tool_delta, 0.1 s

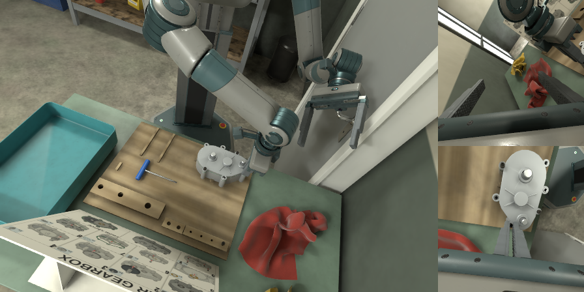R 211 678 421, -3 99 13, 27 -12 96, 8. L 375 489 413, -28 36 -89, -57 68 46, 128. Base. Camera 757, 14 79 59, 98 -18 0

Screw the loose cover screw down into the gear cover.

R501500500500500500493 L500500500500500500500 B500500500
